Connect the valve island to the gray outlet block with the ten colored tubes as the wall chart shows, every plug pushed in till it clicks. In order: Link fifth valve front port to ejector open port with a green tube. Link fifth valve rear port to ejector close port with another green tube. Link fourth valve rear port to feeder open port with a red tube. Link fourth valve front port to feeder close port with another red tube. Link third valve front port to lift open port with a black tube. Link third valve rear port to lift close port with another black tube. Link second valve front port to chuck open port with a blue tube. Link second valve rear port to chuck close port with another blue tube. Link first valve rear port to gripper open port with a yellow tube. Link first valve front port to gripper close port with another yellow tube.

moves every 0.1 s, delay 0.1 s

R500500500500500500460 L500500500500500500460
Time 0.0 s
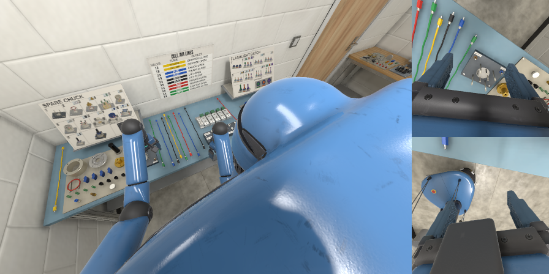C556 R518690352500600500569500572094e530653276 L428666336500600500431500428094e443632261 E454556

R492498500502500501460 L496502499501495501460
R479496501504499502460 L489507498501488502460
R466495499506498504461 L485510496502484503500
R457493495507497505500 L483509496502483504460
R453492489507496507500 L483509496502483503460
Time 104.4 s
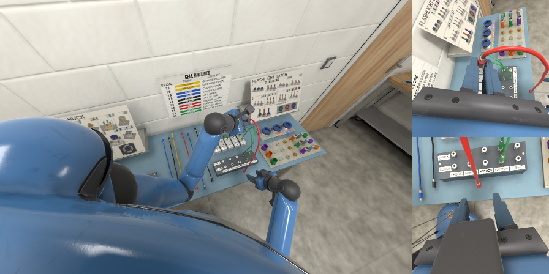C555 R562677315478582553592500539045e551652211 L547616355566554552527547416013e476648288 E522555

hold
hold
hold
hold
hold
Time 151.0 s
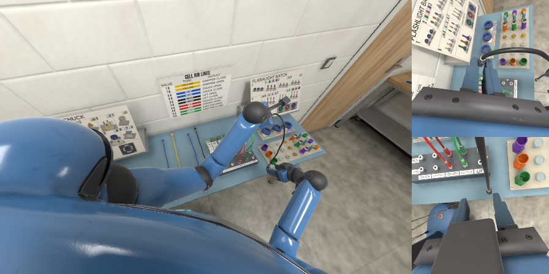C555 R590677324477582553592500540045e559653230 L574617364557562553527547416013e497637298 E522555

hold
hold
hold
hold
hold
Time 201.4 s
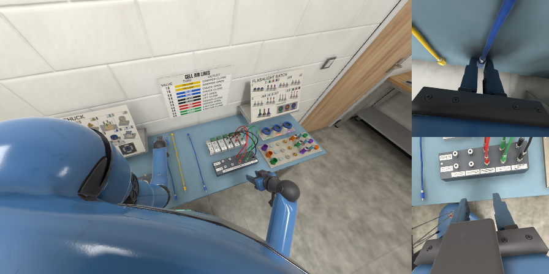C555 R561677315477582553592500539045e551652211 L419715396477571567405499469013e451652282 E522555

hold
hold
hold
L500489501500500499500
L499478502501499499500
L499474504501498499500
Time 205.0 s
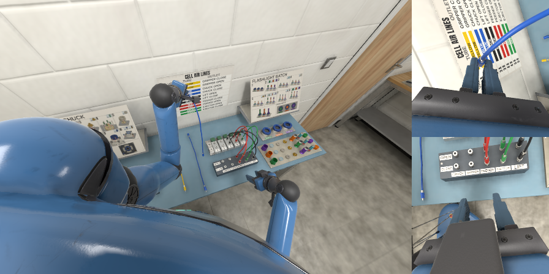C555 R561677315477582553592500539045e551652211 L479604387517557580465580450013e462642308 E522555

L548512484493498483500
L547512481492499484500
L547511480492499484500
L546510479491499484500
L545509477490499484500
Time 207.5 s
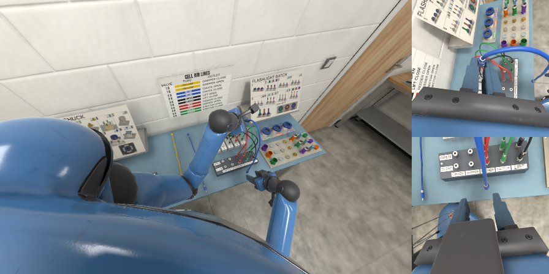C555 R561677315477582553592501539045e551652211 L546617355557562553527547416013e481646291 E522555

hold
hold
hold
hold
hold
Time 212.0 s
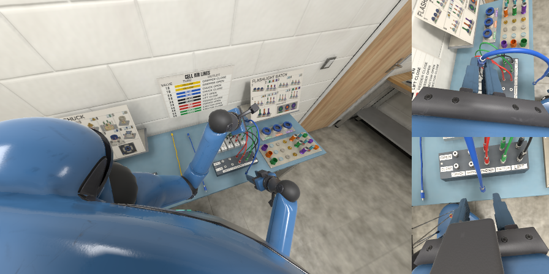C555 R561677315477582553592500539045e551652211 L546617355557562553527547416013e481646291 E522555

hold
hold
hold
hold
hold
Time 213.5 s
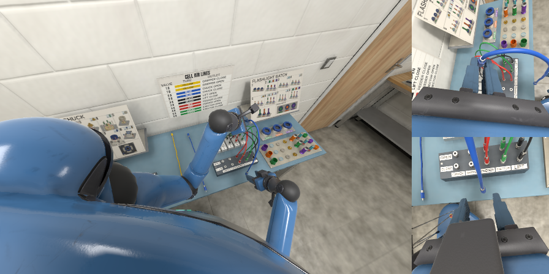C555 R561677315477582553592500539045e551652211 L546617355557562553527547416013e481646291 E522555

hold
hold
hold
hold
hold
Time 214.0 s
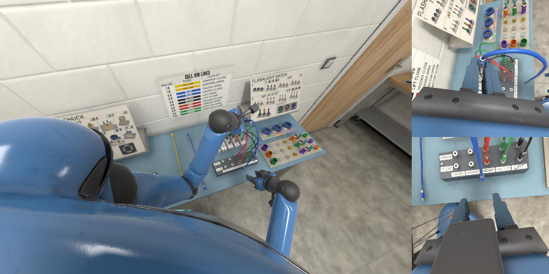C555 R561677315477582553592500539045e551652211 L546617355557562553527547416013e481646291 E522555

hold
hold
hold
hold
hold
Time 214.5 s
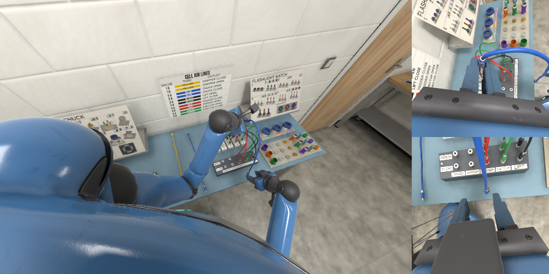C555 R561677315477582553592500539045e551652211 L546617355557562553527547416013e481646291 E522555

hold
hold
hold
hold
hold
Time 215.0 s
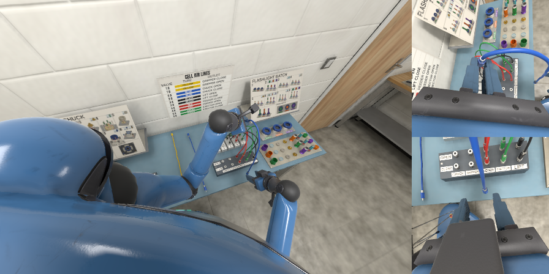C555 R561677315477582553592500539045e551652211 L546617355557562553527547416013e481646291 E522555

hold
hold
hold
hold
hold
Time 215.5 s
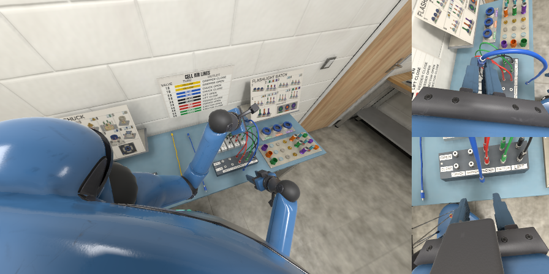C555 R561677315477582553592500539045e551652211 L546617355557562553527547416013e481646291 E522555

hold
hold
hold
hold
hold
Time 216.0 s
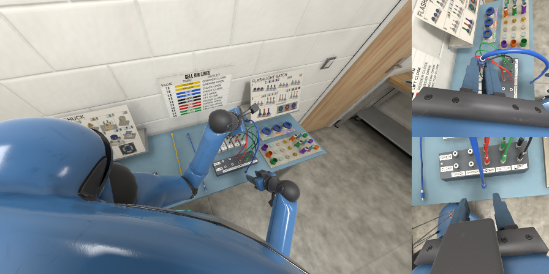C555 R561677315477582553592500539045e551652211 L546617355557562553527547416013e481646291 E522555

hold
hold
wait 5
R500502501
R500511509
R499522517
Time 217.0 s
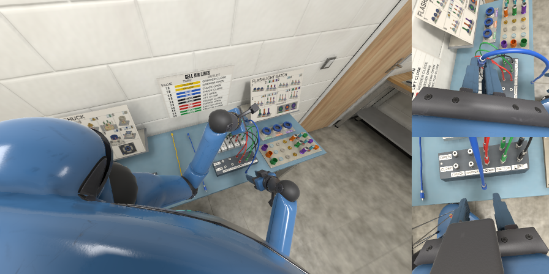C555 R561678315477582553592501539045e551652211 L546617355557562553527547416013e481646291 E522555

R497527520499500499500
R496527519
R496520514
R497513508501500500460
R498506504501500500460
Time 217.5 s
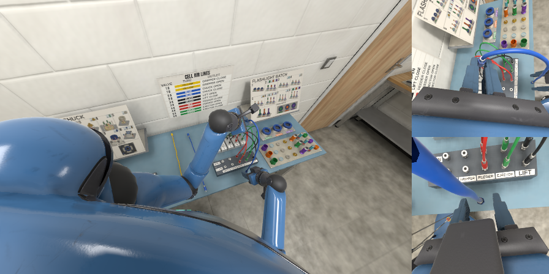C555 R559691324477582552592500539045e553653216 L546617355557562553527547416013e481646291 E522555

R499502501500500500460
hold
hold
R500500500500500500465
hold
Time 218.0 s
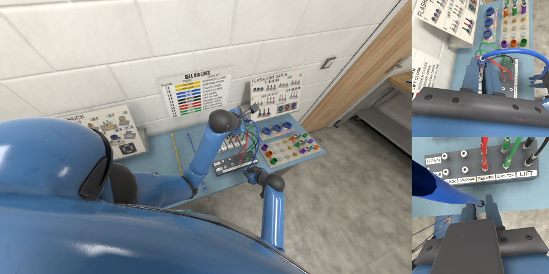C555 R559692325477582552592500539014e554653217 L546617355557562553527547416013e481646291 E522555

hold
hold
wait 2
R495500503 L495511504497500500500
R490500506 L490524508495500499500
R487500507 L485533512494500498500
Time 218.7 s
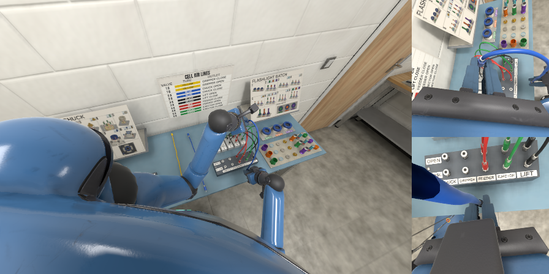C555 R558692326477582552592500539011e554653218 L545619355557563552527546415013e479646291 E522555

R486500508 L482539514492500498500
R484500509 L480542514491500498500
R482500510 L480543513491500498500
R480500510501499501500 L480544513491500498500
R479500511 L480544513492500498500
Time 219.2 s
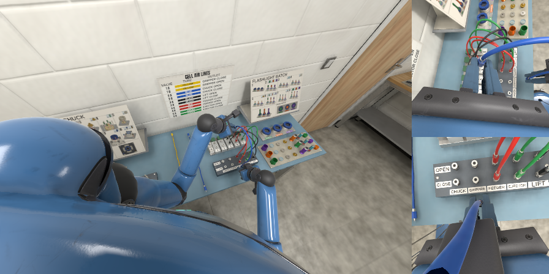C555 R550693331478582552592500539011e555653221 L536640362560568542528531409013e468650285 E522555

R479501512 L481543513492499497500
R479501513 L482544512492499497500
R479500512501500500500 L481544511492499497500
R479500511 L480544510492499497500
R481501511 L480544509492499497500
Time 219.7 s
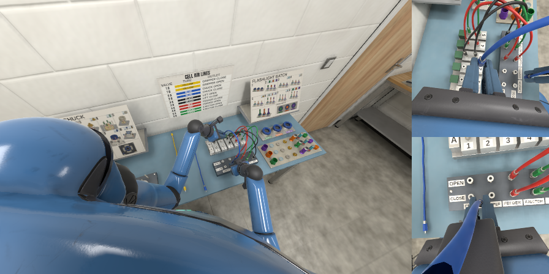C555 R538693337477581553592500540011e556653226 L525665369564571531530514406013e462652281 E522555

R484502512 L482544509492499497500
R488505512 L492544510494499497500
R491505513 L502543510496500498500
R494505512 L508537507498500499500
R496505510 L510528505
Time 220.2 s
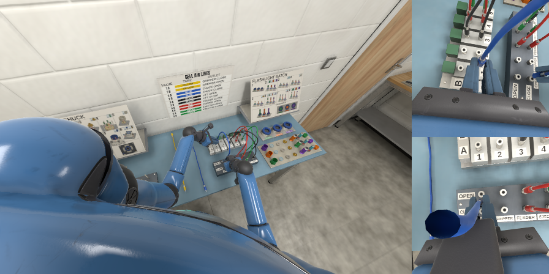C555 R530695344477581554592500540011e555653234 L519690375568570522531500405013e460651284 E522555

R498503504 L507514502
L503503500
hold
hold
hold
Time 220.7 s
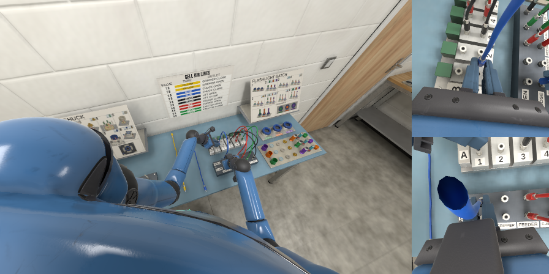C555 R529696347477581554592500540011e554653236 L522698376568570522532500405013e461651286 E522555

hold
R500501502501500500500 L504501501499500500500
R499503504 L509501502
R499505504501499499500 L514502505
R499506503 L518504506
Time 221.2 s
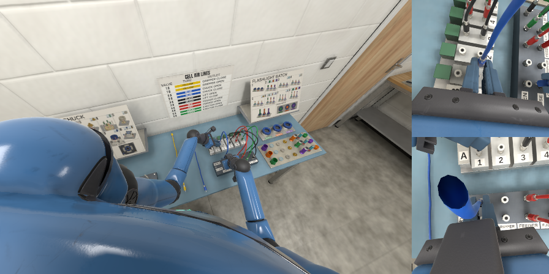C555 R529697347477581554592500540011e554653237 L524698377568570522532499405013e462650287 E522555

R499506501 L514506504500499501500
R500504500 L508505502
R500502500 L504504501
L502503500
R500502500 L500504500
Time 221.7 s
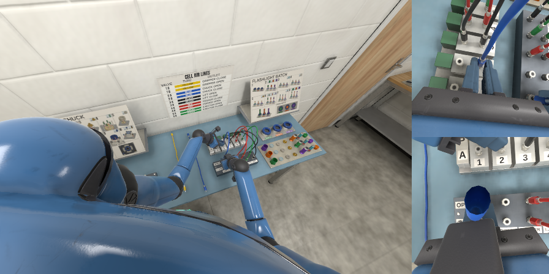C555 R528700348477581555591499541011e554653237 L530701379567571522533499405013e464649291 E522555

R500505500 L500505500
R500507500 L500507500
R500509500 L500509500
R500512501 L500512500499500500500
R500513502 L500514500
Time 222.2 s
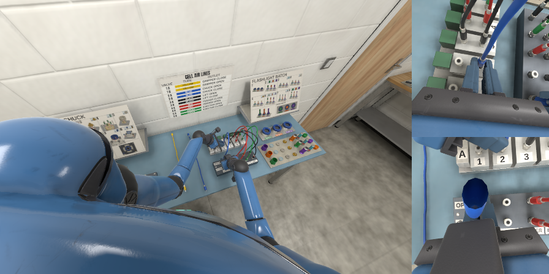C555 R528701349477580556591498541011e554653238 L530703380568570523533500405013e465649292 E522555

R500513502
hold
L500509500
hold
R500508501 L500508500
R500504501499500500500 L500504500499500501500
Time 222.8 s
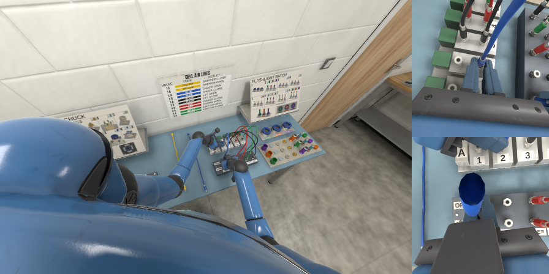C555 R528703350477580556591498541011e554653239 L531704380568569523533499405013e465649293 E522555

R500499501500500500500 L500499500
L500498500500500500500
R500498501
hold
L500498500500500500500
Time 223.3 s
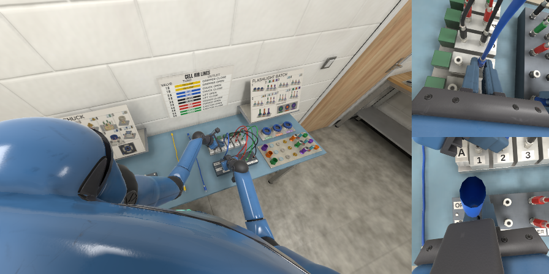C555 R528702348477580555591498541011e554653237 L530704379568569523533499405013e464649291 E522555

hold
hold
R500499501 L500499500
R500500501501500500515 L500500500500500500514
hold
R500500501500500500500
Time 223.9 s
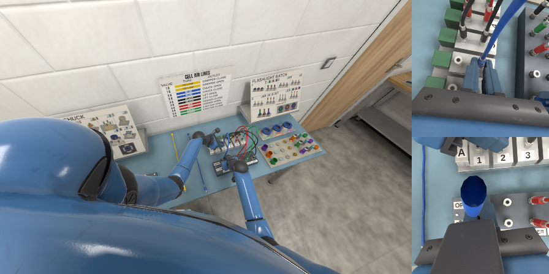C555 R528703349477580555591498541011e554653237 L530704379568570523533499405013e465649292 E522555

hold
hold
hold
R500499498 L498499499
R502493494 L493494497
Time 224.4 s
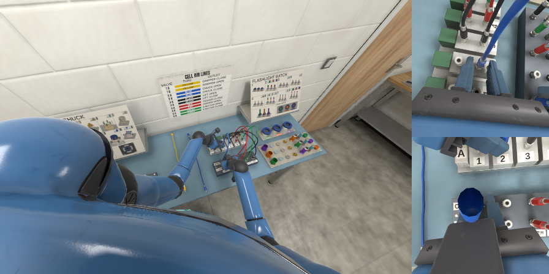C555 R528703349477580555591498541026e554653237 L530704379568570523533499405027e465649291 E522555

R504486490 L488488496
R506479486 L483482494
R507475481500500500519 L479479493500501501500
R509478471498499500500 L477484495503504505500
R511482463495498499500 L478490499506507510500
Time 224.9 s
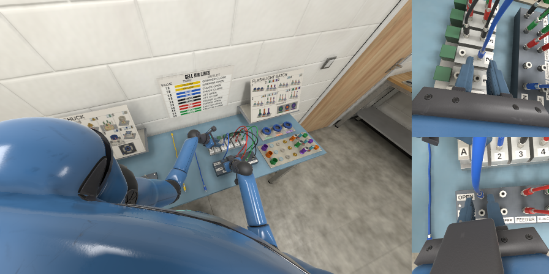C555 R531694342477580555591498541026e555653231 L523697377568570522532499405027e462651286 E522555

R516484461494498499500 L481497503507509512500
R522484464495499499500 L485501505507510513500
R529482473497501500500 L486504506507509513500
R536480481500503501500 L486504507507509514500
R539483483502502501500 L486503507507510514500
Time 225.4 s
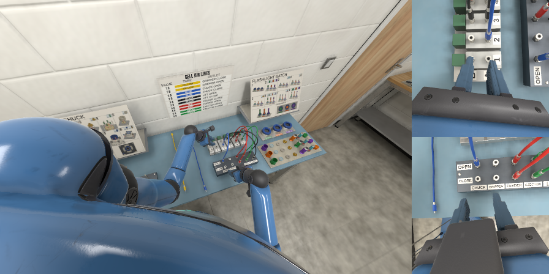C555 R542684324477584549591501542045e556653217 L512695378555581522515517403027e461650288 E522555

R538488483502501501500 L486503506507510513500
R533492485502501500500 L485503506507509513500
R526494488502501499500 L485502507508509514500
R515497494 L485502507507509514500
L484502506507509513500
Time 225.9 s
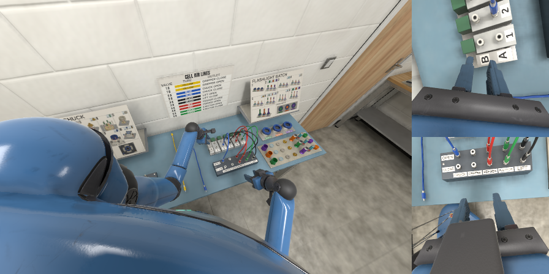C555 R560677315477582553592500540045e551652211 L504697382537589526490531406027e462650290 E522555

L484502507507510513500
R500500500 L485502507507510514500
L485501507507509514500
L485501507507509513500
L485501508506510514500
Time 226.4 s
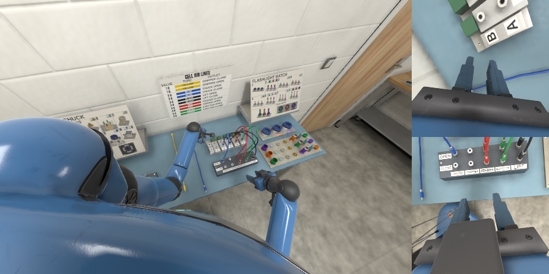C555 R561677315477582553592500540045e551652211 L496698386518593533464538414027e463650290 E522555

L484501508506510514500
L485501509506509514500
L485501509506509514500
L485499508506510514500
L484499507505510514500
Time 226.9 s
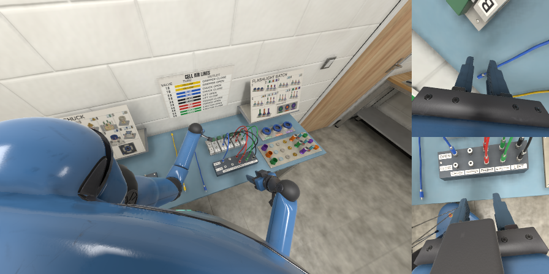C555 R561677315477582553592500540045e551652211 L487698391501591542440534428027e463650290 E522555

L485498507505509514500
L485498506506509514500
L485498505506510514500
L486497505506510514500
L486498506506510514500
